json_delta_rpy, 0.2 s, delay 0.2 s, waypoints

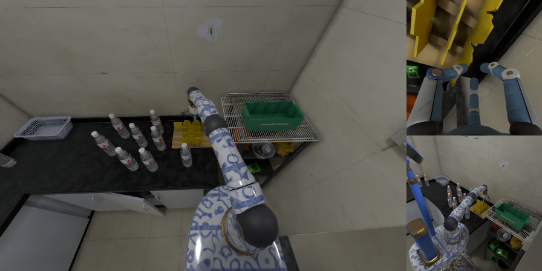R 747 209 149, 26 1 -97, 97 3 26, 28, tips 0 -22 146, 19 11 146, -19 11 146. Base. Head 0 52. Camera 16 151 849, 62 0 -78, 0 -100 0

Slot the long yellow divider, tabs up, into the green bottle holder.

{"arm": {"position": {"x": -2.0, "y": 2.0, "z": -32.0}, "rotation": {"roll": 0.0, "pitch": 0.2, "yaw": 0.3}, "thumb": {"thumb_x": 0.0, "thumb_y": -0.1, "thumb_z": 0.0}, "index": {"index_x": 0.3, "index_y": 0.1, "index_z": 0.1}, "middle": {"middle_x": -0.3, "middle_y": 0.1, "middle_z": 0.1}}, "base": {"forward": 0.3, "left": 0.2, "turn_left": 0.0}, "head": {"pan": -0.1, "tilt": -0.1}}
